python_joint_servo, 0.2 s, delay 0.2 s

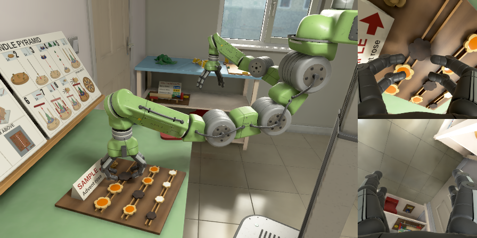R joints 15 24 72 16 121 147 54, 594 -329 130, 0 0 -100, 60 80 0, 126, tips 18 -74 147, 18 74 147, -18 74 147, -18 -74 147. L joints 39 28 37 46 122 146 129, 508 536 38, 0 -1 -100, -69 -72 1, 41, tips 18 29 130, 18 -29 130, -18 -28 131, -18 29 131. Torso joints 613. Base. Camera 25 1065 566, 44 -80 -41, -86 -50 5
right.servo_j([0.253, 0.419, 1.264, 0.278, 2.111, 2.560, 0.934])
right.gripper.move(0.126)
right.move_thumb(0.018, -0.074, 0.147)
right.move_index(0.018, 0.074, 0.147)
right.move_middle(-0.018, 0.074, 0.147)
right.move_ring(-0.018, -0.074, 0.147)
left.servo_j([0.673, 0.495, 0.641, 0.810, 2.124, 2.547, 2.260])
left.gripper.move(0.041)
left.move_thumb(0.018, 0.029, 0.130)
left.move_index(0.018, -0.029, 0.130)
left.move_middle(-0.018, -0.028, 0.131)
left.move_ring(-0.018, 0.029, 0.131)
torso.move(0.613)
base.move(0.000, 0.000, 0.000)

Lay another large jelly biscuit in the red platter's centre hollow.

left.servo_j([0.738, 0.651, 0.445, 0.782, 2.242, 2.393, 2.401])
left.gripper.move(0.042)
left.move_thumb(0.018, 0.030, 0.130)
